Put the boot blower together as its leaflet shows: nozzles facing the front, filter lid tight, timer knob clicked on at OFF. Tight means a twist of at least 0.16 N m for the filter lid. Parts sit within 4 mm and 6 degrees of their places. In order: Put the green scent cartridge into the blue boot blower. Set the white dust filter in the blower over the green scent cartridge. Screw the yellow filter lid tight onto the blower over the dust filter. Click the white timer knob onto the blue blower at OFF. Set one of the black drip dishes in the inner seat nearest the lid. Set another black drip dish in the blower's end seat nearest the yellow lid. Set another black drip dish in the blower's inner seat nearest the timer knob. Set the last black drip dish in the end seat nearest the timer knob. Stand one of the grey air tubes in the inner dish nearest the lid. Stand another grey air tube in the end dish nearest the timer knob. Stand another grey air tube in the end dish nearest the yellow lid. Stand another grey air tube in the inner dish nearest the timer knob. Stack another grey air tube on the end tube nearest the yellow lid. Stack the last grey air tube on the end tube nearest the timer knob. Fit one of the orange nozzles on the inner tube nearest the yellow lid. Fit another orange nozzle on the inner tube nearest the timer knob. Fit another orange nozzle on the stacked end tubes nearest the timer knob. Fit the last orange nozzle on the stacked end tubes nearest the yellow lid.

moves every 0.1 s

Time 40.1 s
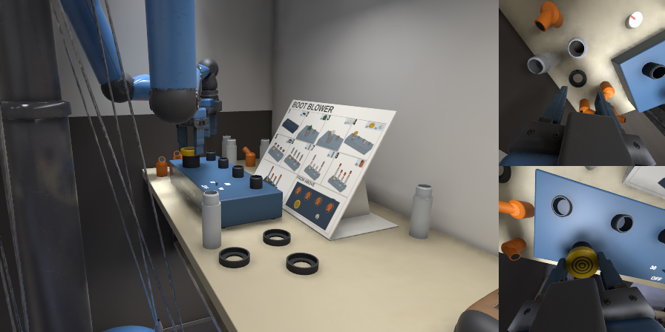C514 R458555515501600500570500428058e463511436 L466551575500600500472500404054e404506526

R500501499500555501500
R500501499500556501500
R500501499500556501500
R500501499500555501500
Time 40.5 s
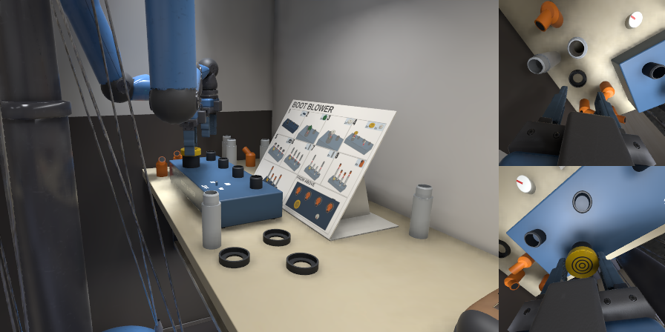C514 R458555515500600500493500400058e463511436 L466551575500600500472500404054e404506526

R500501499500555500500
R500501499500556500500
R500501499501555500500
R500501500500555500500
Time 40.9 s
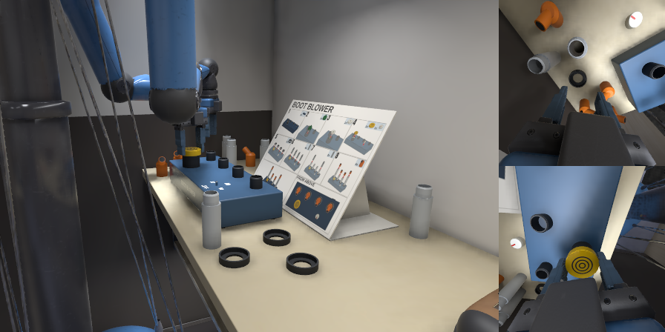C514 R458555515500600500422500438058e463511436 L466551575500600500472500404054e404506526

R500501500500552500500
R500501500500532500500
R500501500500511500500
hold
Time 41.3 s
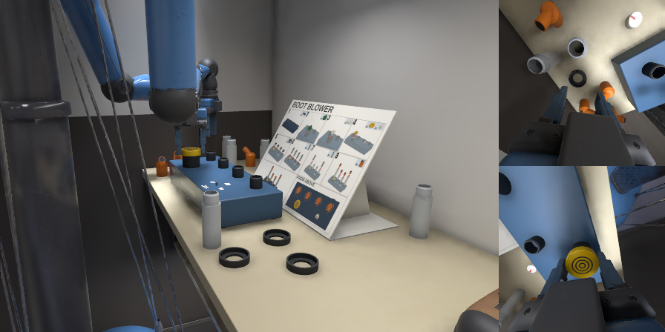C514 R458555514500600500404500473058e463511436 L466551575500600500472500404054e404506526

hold
R500501500500500500514
hold
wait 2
R500500500500496500500
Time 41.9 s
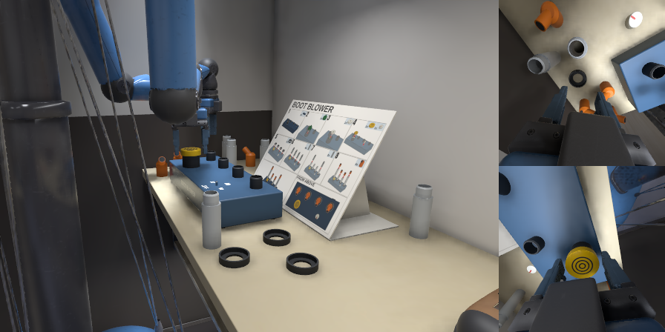C514 R458555515500600500404500473072e463511436 L466551575500600500472500404054e404506526

R500500500500476500500
R500499500500456500500
R500499500501447500500
R500500500501445500500
